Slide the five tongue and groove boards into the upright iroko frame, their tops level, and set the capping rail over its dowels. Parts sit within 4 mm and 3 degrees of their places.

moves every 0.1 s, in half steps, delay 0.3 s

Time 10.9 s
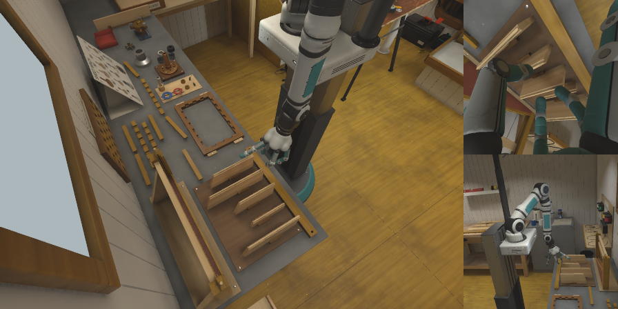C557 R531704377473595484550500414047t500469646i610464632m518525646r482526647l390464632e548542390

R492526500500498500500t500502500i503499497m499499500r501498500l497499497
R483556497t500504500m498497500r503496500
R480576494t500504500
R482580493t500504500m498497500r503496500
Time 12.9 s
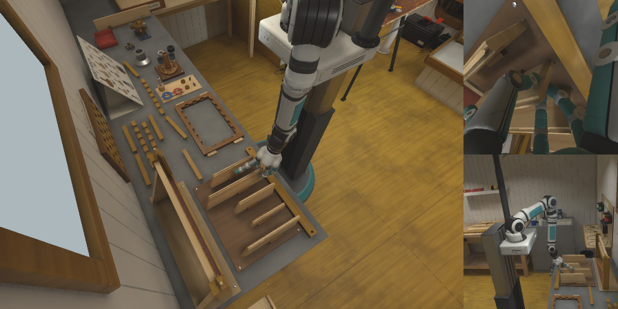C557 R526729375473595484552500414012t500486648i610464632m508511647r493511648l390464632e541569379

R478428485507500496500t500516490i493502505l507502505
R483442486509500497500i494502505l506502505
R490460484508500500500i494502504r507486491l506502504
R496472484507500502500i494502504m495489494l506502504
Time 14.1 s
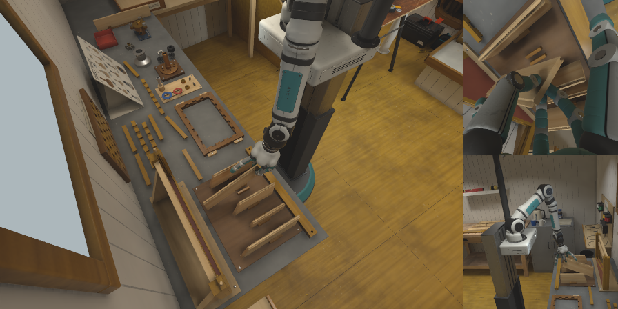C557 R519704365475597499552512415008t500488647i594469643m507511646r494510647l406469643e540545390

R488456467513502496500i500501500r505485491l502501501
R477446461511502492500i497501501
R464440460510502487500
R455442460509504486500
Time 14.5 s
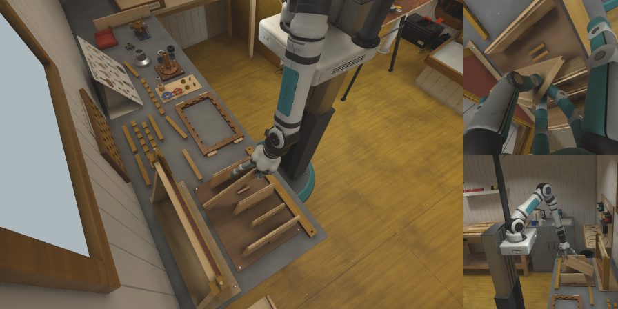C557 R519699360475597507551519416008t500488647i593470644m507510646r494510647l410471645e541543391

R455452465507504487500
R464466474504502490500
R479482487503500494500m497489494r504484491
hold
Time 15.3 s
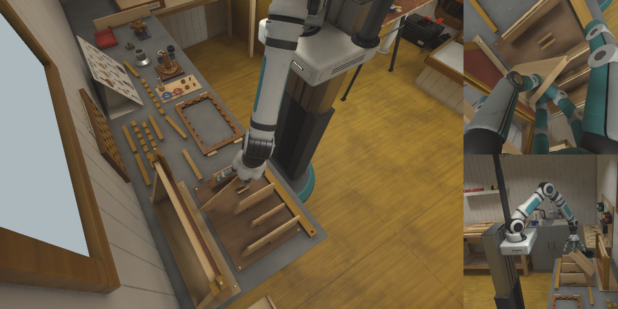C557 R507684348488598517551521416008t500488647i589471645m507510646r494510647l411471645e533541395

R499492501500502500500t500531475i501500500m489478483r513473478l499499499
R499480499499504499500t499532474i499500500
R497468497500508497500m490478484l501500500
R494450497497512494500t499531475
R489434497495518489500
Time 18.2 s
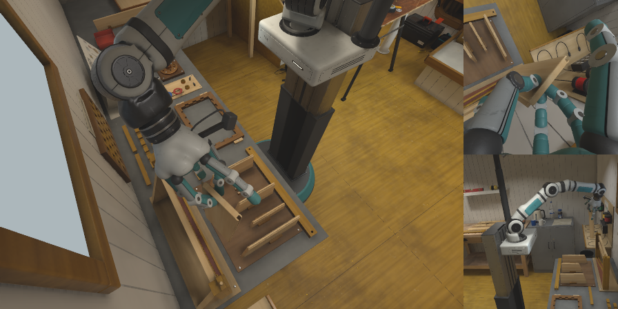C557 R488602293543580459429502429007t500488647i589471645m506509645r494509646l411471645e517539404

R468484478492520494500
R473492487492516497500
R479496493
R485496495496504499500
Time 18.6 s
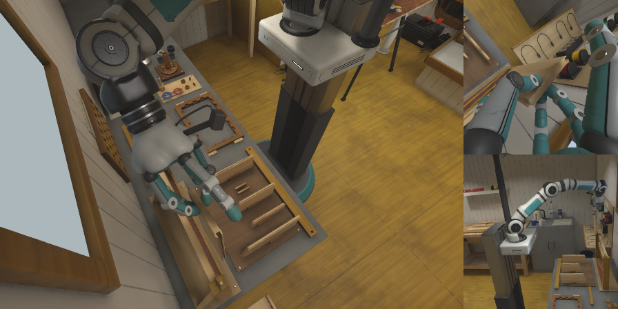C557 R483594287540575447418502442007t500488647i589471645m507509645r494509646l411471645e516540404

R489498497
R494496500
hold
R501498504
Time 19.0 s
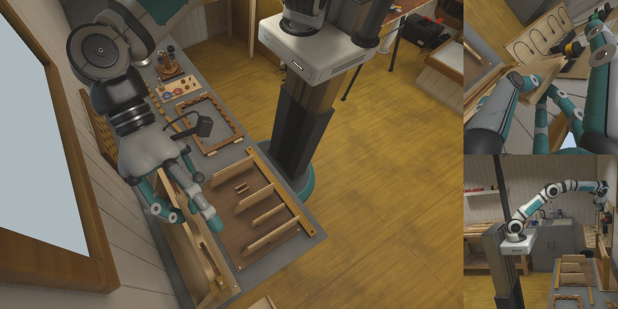C557 R478594284538572442415502447007t500488647i589471645m507509645r494509647l411471645e514542404

hold
Rt499532474m495479486r509472479
hold
hold
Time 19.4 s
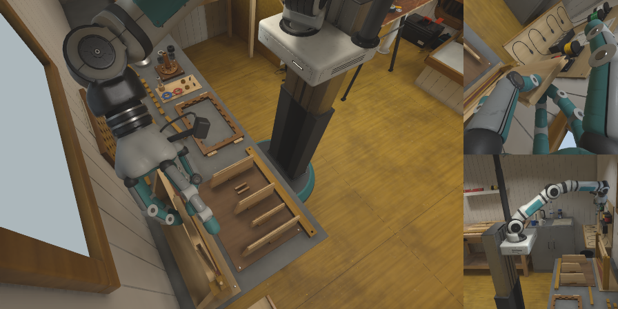C557 R478594283538572442415502447007t500488647i589471645m507509645r494509647l411471645e514543403

R503496506
R504494507
hold
hold
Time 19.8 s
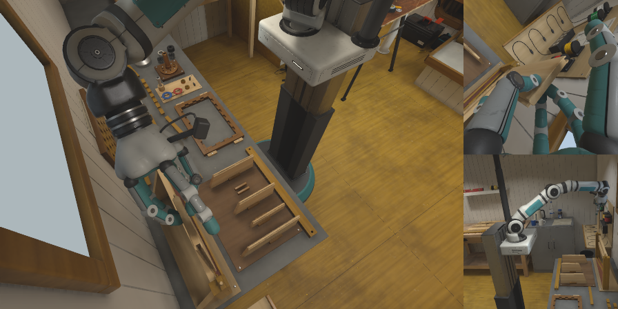C557 R478594283538572442415502447007t500488647i589471645m507509645r494509646l411471645e514543403

Rt499532473m496479487r508472479
hold
R501502501
R501510499499498499500
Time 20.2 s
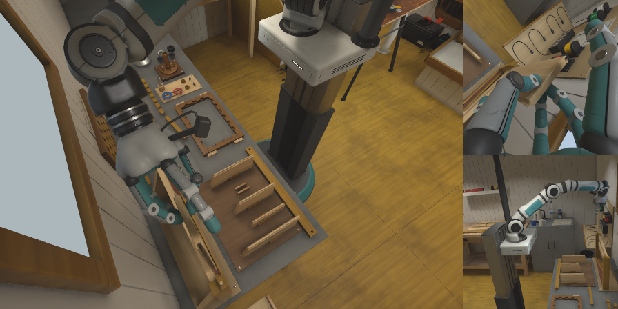C557 R478594284538572442415502447007t500488647i589471645m507509645r494509646l411471645e514542403

R501514496497498497500
R500510500
R501504504
R503500506
hold
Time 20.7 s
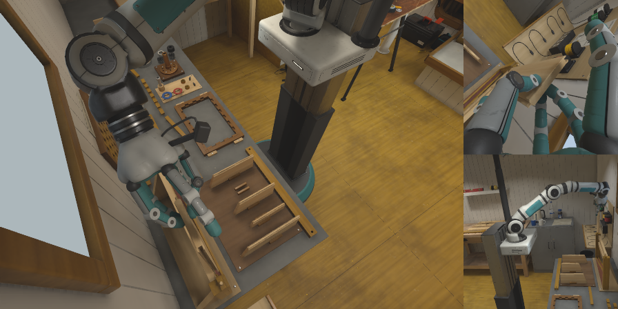C557 R478597283539572442416502446007t500488646i589471645m507509645r494509646l411471645e513545402

R501498504t499532474m497479488r507471480
Rt499532474
Rt499532474
Rt499532474
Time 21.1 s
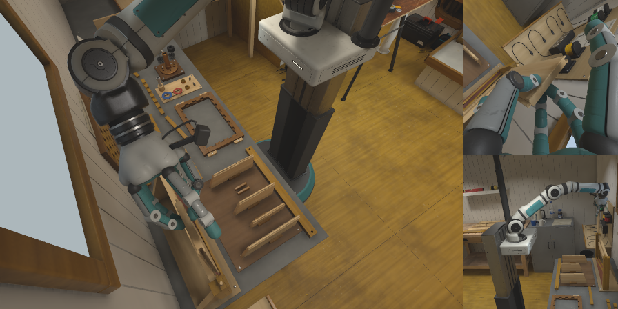C557 R478598282539571442416502446007t500488646i589471645m507509645r494509646l411471645e513545402

Rt499532474
R503498506t499532474m498479488
R503502506t499532474
R503512506t499532473
R501516504t499532473
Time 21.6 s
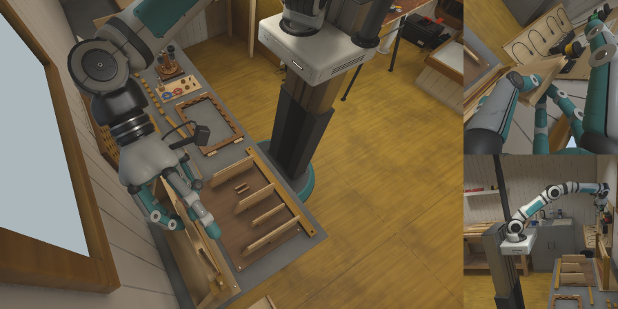C557 R478598282539571442416502446007t500488646i589471645m507509646r494509647l411471645e513545402

R501514504t499532473
R500508506t499532473
Rt499532473
Rt499532473
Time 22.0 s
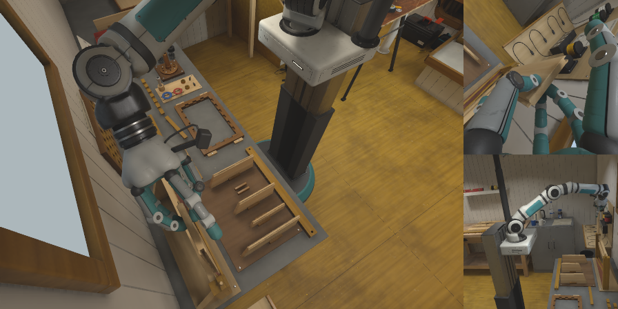C557 R478601282539571442416502446007t500488646i589471645m507509646r494509647l411471645e513545402

Rt499533473
Rt499533473m498479488
R503508503500502500500t499533473r506471480
R503528500t499533473
R503556500t499533473m499479488
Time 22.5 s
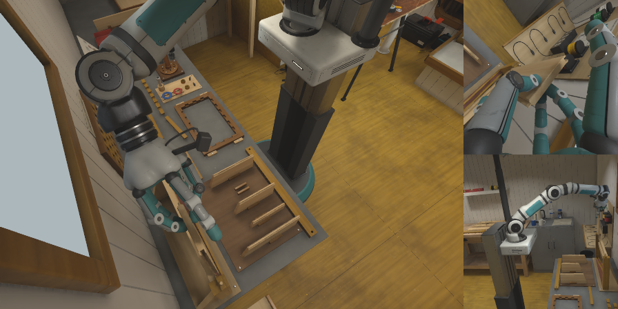C557 R478602283539571442416502446007t500488646i589471645m507509646r494509647l411471645e513545402

R503584500t499533473
R503602503t499533473
R501606504t499533473
R500604506t499533473m499479489
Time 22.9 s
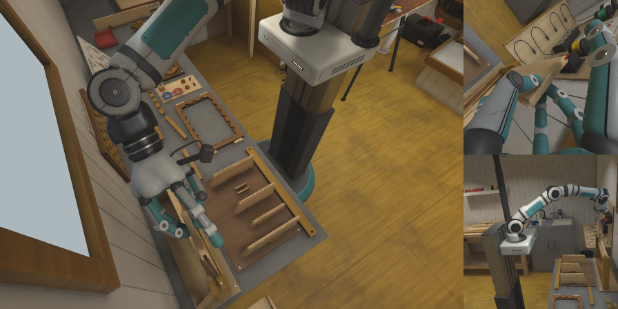C557 R478611282539571442415502447007t500488646i589471645m507509646r494509647l411471645e513546401

R500604506t499533473
R501604504t499533473
R501604504t499533473
R501604504t499533473
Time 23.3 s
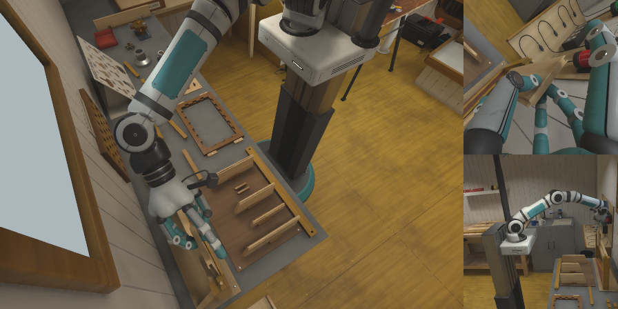C557 R479634282539571442415502447007t500488646i589471645m507509646r494509647l411471645e510554398

R501604504t499533473
R501588504t499533473
R501560504t499533473
R501534504t499533473
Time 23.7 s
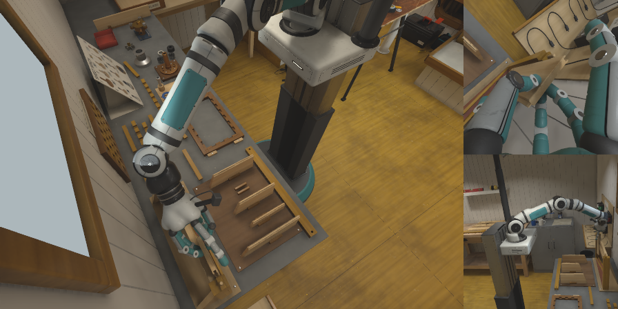C557 R479658282539571442415503447007t500488646i589471645m507509646r494509647l411471645e508566394

R501518504t499533473r505471480
R501510504500502500500t499533473
R500506503t499533473
R501504504t499533473
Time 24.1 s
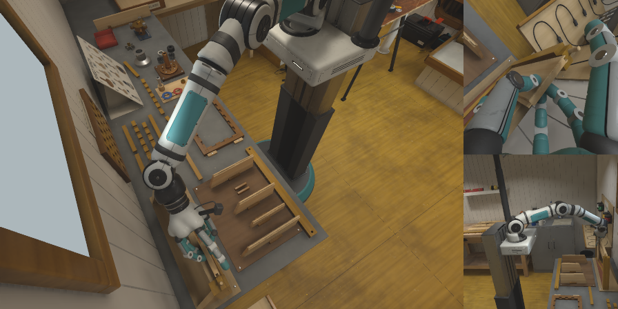C557 R479670282539571442415502447007t500488646i589471645m507509646r494509647l411471645e506576392

Rt499533473
Rt499533473m500480489
Rt499533473
Rt499533473
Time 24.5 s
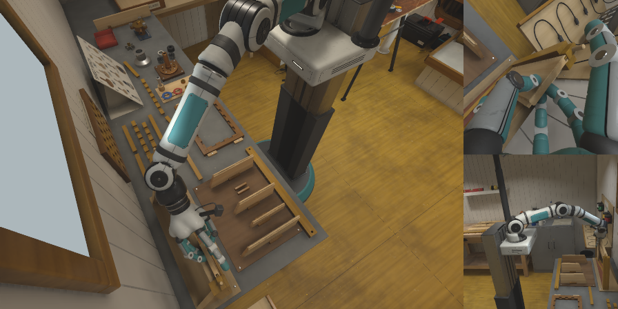C557 R479672282538571441415502448007t500488646i589471645m507509646r494509647l411471645e506577392

Rt499518488m497491495r504484491
R501498504t500501500m500500501r500499500
Rt500499500m501500500r499500500
R501496504m501500500r499500500
R503492503t500500499m501500499r499500499
R503482503t500500499m501501499r499501499
R504466504499498501500t500496499i502500499m503504499r496504499l498500499
R508448509500496503500t500492499i511496494m506508500r493508499l489496494
R527442519503490509500t500489500i516495491m507510501r491510500l484495491
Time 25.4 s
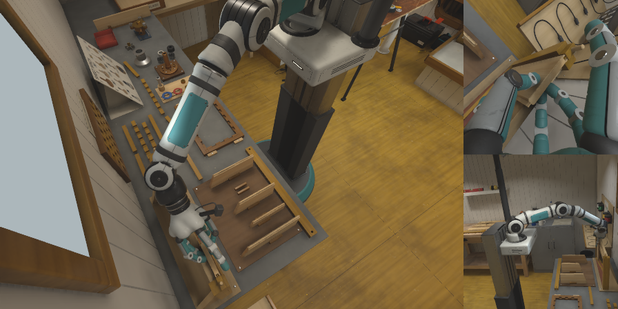C557 R479671282538571441415503448012t500485647i589471645m509511646r493511647l411471645e506576392

R552448531504482518500t500490500m507510501r493510501
R569470539505476526500i512496491m504506501r496506501l488496491
R573496538507474527500i509497493l491497493
R569516537508474526500i507498494r499501500l493498494
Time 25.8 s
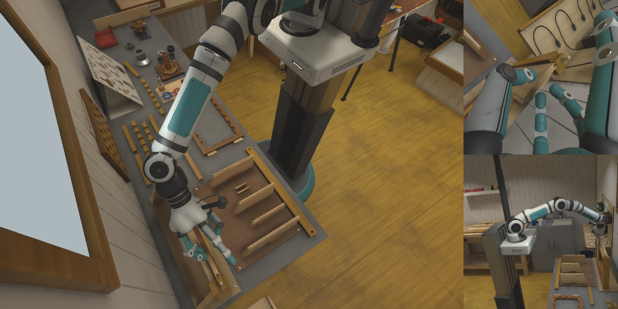C557 R482662284538574444418499443031t500476646i601467639m514519646r486519646l399467639e508568393

R563524534507472524500
R557528531505472526500i502499498
R556530529507474527500
R555528528507474527500l499500499
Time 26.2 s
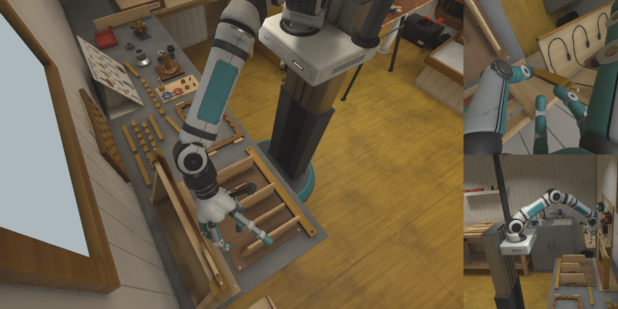C557 R499663293532584455434486426041t500472646i612464630m517523647r483523647l388464630e519551394

R553530529508474526500
R550530526507474524500
R550530526505474526500
R548532526507474527500
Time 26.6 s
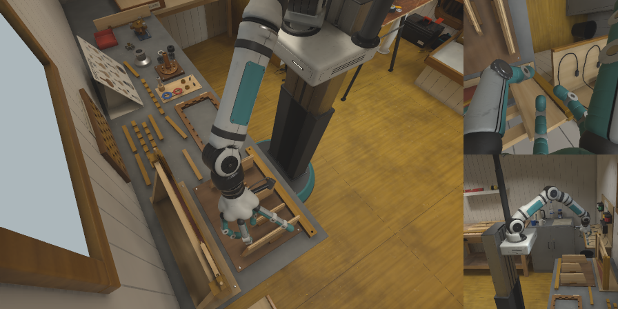C557 R510670298522591465453478414041t500471646i612463629m517523647r483523647l388464629e527547393

R548532526507474527500
R548532526505474526500
R549532525505474526500
R548534526507474527500
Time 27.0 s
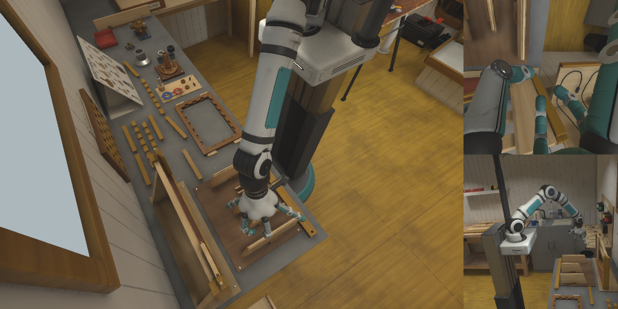C557 R519677303512595471473475407041t500471646i612463629m517523647r483523647l387464629e533546391

R548536526507474527500
R548536526505474526500
R549538528505474526500
R549538528507474527500
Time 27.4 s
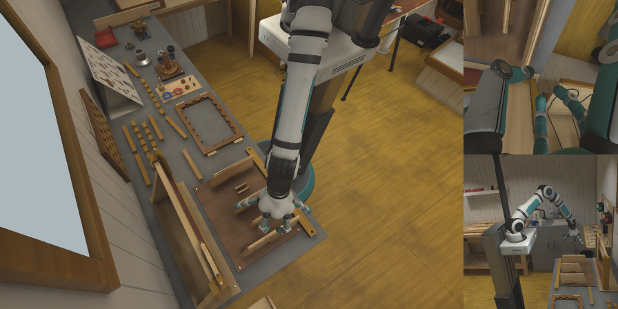C557 R530685308496597477499477403041t500471646i612463629m517523647r483523647l387464629e544546388

R549540528507474527500
R552542528505474526500
R553546532505474526500
R556548532507474527500
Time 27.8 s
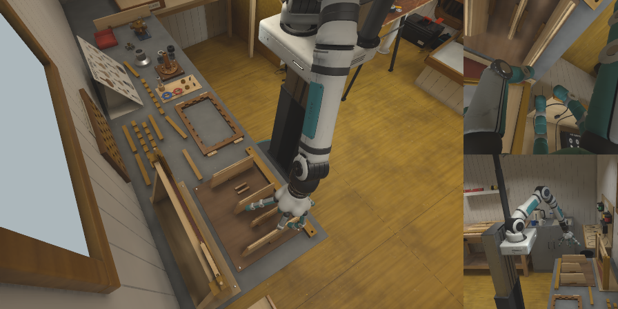C557 R540694314482596479522483404041t500471646i612463629m517523647r483523647l387464629e554550385

R562552535507474527500
R559550535504478524500
R550544532503482517500
R538534525503488511500
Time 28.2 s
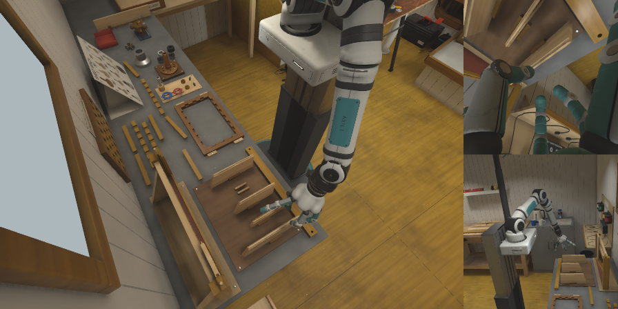C557 R550704319469593479540493409041t500471646i612463629m517523647r483523647l387464629e563555383

R525524517
R514514512
hold
R501500504
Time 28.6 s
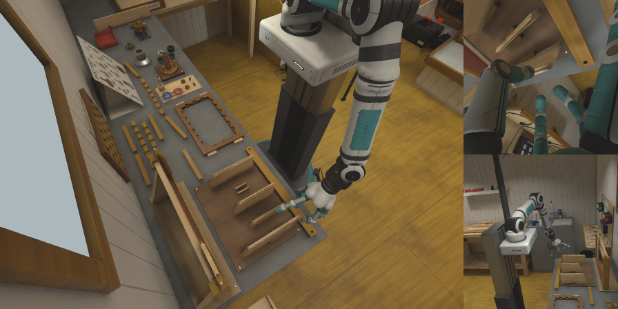C557 R560713325461589477551500414041t500471646i613463629m517523647r483523647l387464629e574563381

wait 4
R497500500
hold
hold
hold
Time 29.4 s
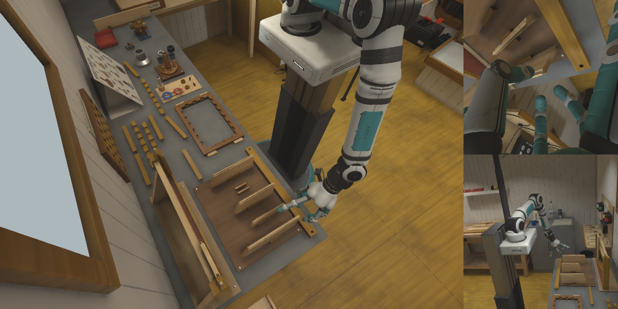C557 R561714326461589477551500414041t500471646i612463629m517523647r483523647l387464629e576565381

R490524498t500503500m498497500r502497500
R480552494t500505500m497496500r503496500
R479562493m497496500r503496500
R485556493499498501500t500505500m497496500r503496500
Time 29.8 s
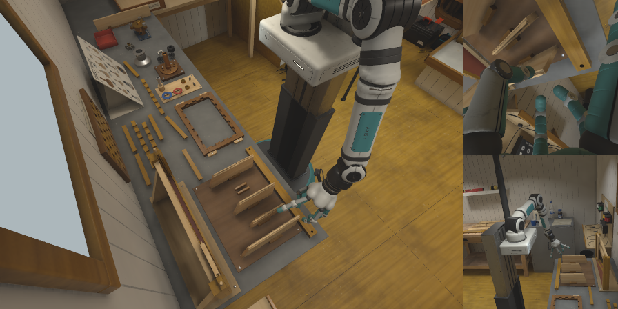C557 R560716325461589477551500414040t500472646i613463629m517523647r483523647l387464629e575567380

R492540497t500505500m497496500r503496500
R496522501m497496500r503496500
R499508501t500505500m496496500r503495500
Rt500505500m496496500r503495500
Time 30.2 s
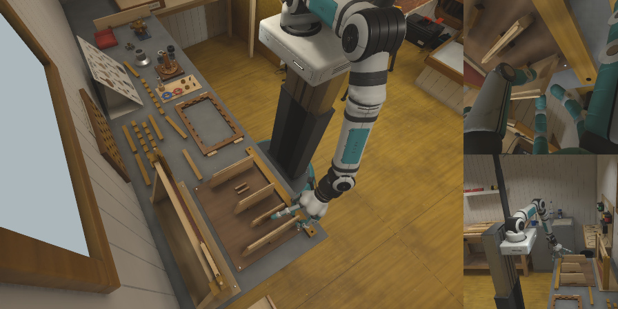C557 R557728323461589477552501414028t500478646i613463629m513518647r487518647l387464629e574578377

Rt500505500m496495500r503495500
Rt500505500m497495499r504495499
Rt500505500m497495499r504495499
Rt500500499r502497500
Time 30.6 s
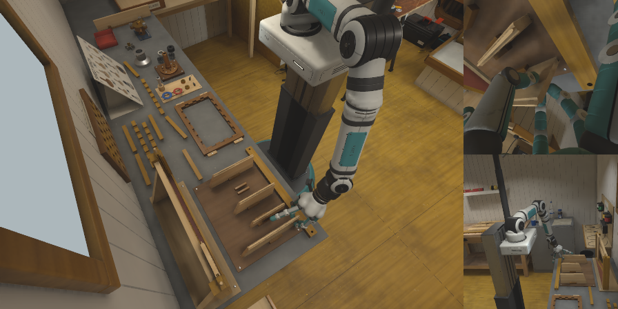C557 R557730323461589477552501414018t500484647i613463629m510514647r490514647l387464629e574580377

Rt500505496i499501501m497495497r503496497l502500501
R500496503t500511493i495502504m494492494r505492494l506502505
R494478500501500496500t500516491i494502505m493489492r507489492l506502505
R487456496503500492500i494502505m493490493l506502505
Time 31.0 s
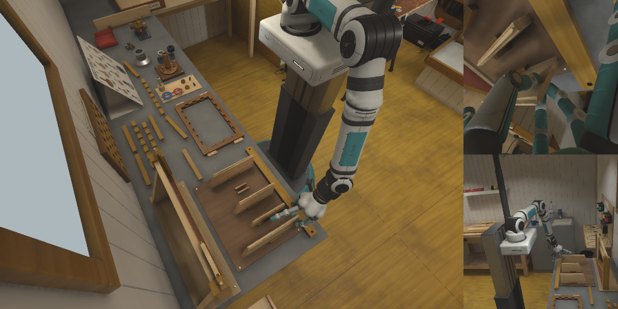C557 R557730323461589477552501414011t500485647i612463630m507510647r493510647l388464629e574580377

R475434488506500489500i494502505l506502505
R466420485509500486500i494502505m494490493l506502505
R461416479510500485500i494502504l506502504
R458422477510500485500i494502504r506489493l506502504
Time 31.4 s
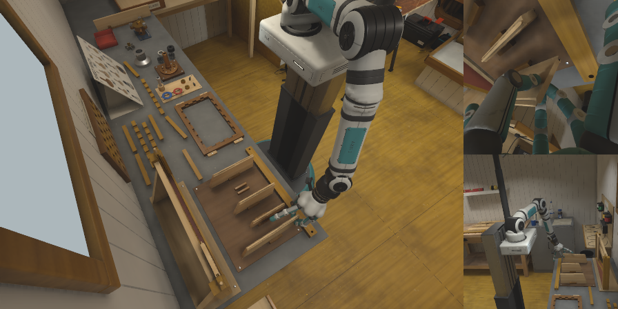C557 R554722322465591479552500414008t500487646i606466635m506510646r493510646l395466635e569572378

R457430475510500485500i493502504l507502504
R451432472509500486500i493502504m495490494r505489493l507502504
R444434468509500486500i493502504l507502504
R440436466509500483500i494502503l507502503
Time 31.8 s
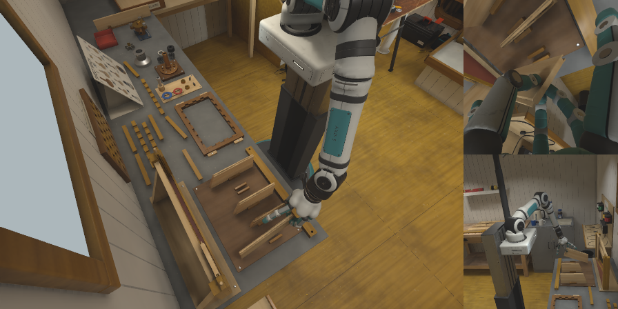C557 R547707317475596485552500414008t500487646i599468640m506510646r493510646l401468640e561561380

R445448469509500486500
R457462475506500489500
R478480488
hold
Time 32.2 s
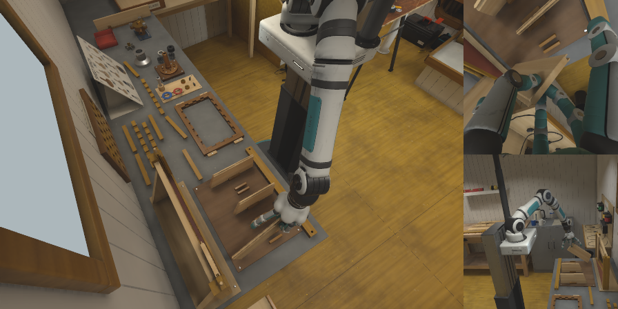C557 R535694310486599491551500414008t500487646i591470644m506510646r493510646l409470644e551555383

Ri499500501m496490494
R501496504
hold
hold
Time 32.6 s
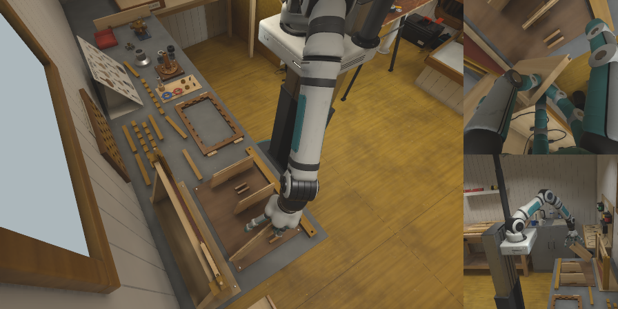C557 R531691307490599494551500414008t500487646i590471645m506510646r493510646l411471645e546555383

R500496503t500522485i501500499m493484489r508483488l498499500
R500492500t500529477m489478483r512477481
R499482496501504499500i500500499r513477481l499500500
R497468491503508497500t500529477m489478483l501501501
R495452486503512494500i499500500
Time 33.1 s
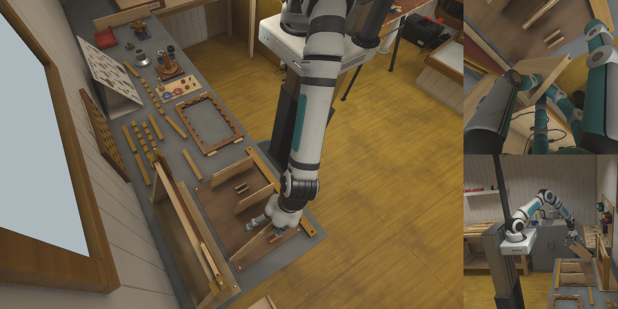C557 R530690307490599494551500414008t500487646i590471645m506509645r493509646l410470644e546555383

R490436479502518493500r512477481
R488422473504524490500
R485412467506530486500
R481412469505532485500
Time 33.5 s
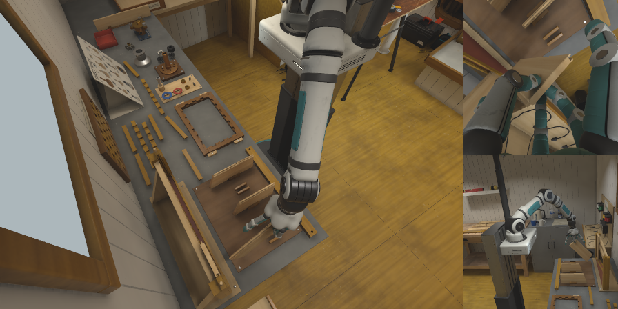C557 R530685305492600496547500412007t500488645i589471644m506509645r494509646l410471645e546554384

R475420474505532485500
R472424480503532483500
R468428484503532483500
R463430488500532483500
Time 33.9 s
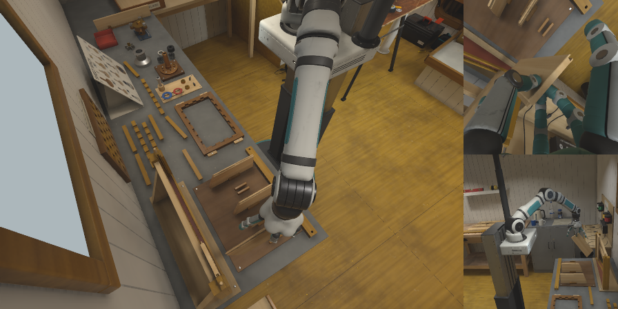C557 R527668298501600500527500404007t500488645i589471645m506509645r494509646l410471645e542552385

R461436491499532484500
R456436495499532484500i500500501m490477483r511476481
R455438499499532484500
R452440505497532483500
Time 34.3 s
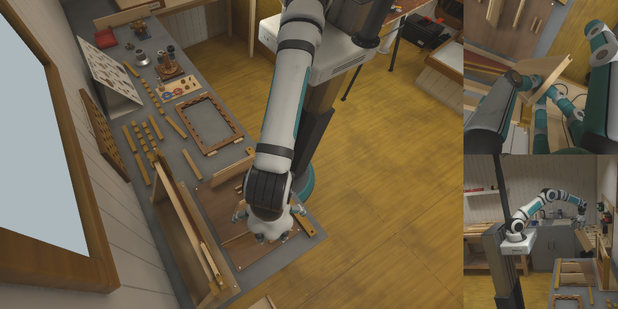C557 R519651293515599500500500400007t500488645i589471645m506509645r494509646l410471645e534553387

R450440509496532484500
R447442512493532484500
R447442515493530484500
R449444519493530484500t500529477m491477484
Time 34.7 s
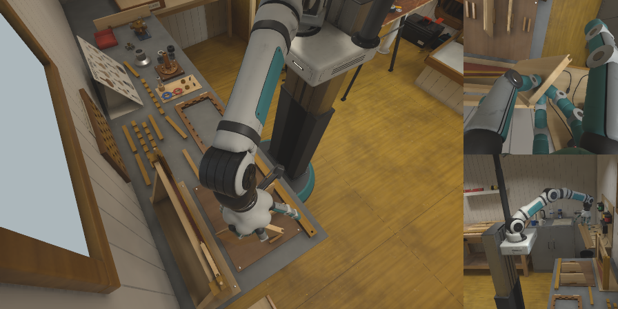C557 R510640292525597495479500402007t500488645i590471645m506509645r494509646l410471645e529552389

R449444522493532484500
R450444526492532486500
R450442529490532487500
R450442532490532487500
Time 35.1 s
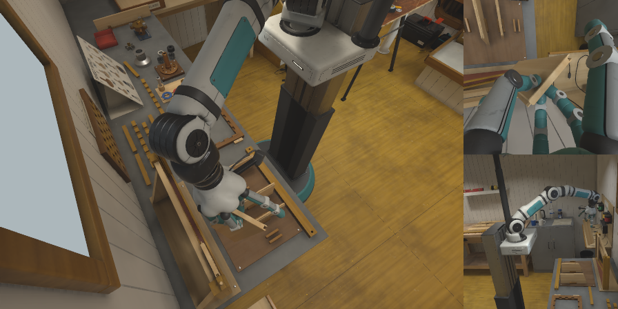C557 R499628294534593483457500410007t500488645i589471645m506509645r494509645l410471645e523547395

R451442533490532487500
R450442532488532487500
R447442529486532488500
R446454522489528491500
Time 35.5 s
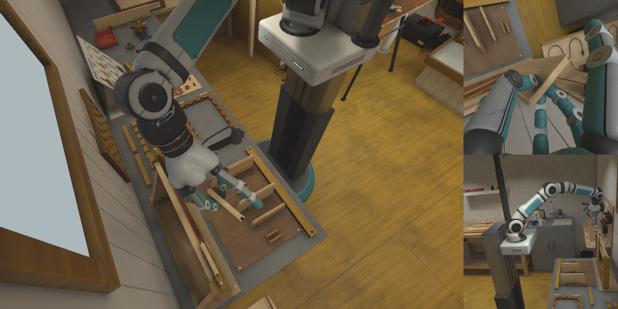C557 R487614300538587467434500425007t500488645i589471645m506509645r493509646l410471645e518537406

R447468515490522493500m492477483r510476481
R453484506492518494500
R460494505493514496500
R472498502496508499500
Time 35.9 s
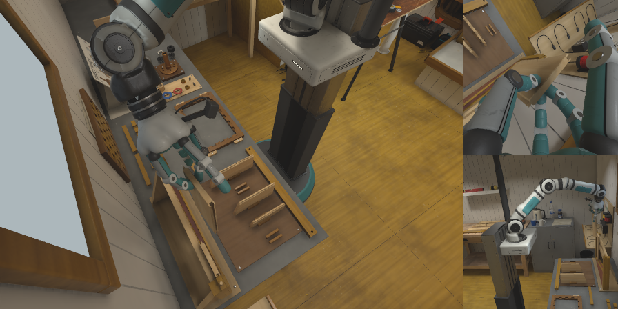C557 R475604304535580452419500441007t500488645i589471645m506509645r493509645l410471645e515532413

R480496502496504499500
R489496500
R493498501m493477484r509476482
hold
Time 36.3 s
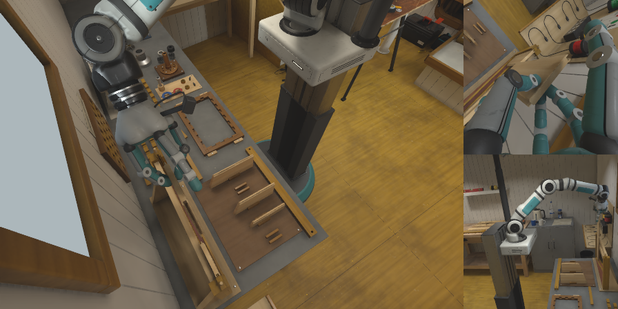C557 R467603304533577445414500448007t500487645i589471645m506509645r493509645l410471645e513533413

hold
hold
hold
hold
